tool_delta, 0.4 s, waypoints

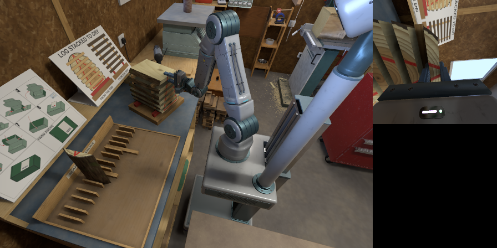R -103 568 899, -82 2 57, -1 -100 2, 22. Base. Camera 844, 1 73 68, 100 -2 0

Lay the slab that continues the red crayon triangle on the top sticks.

R500495501499501500515 B501500500
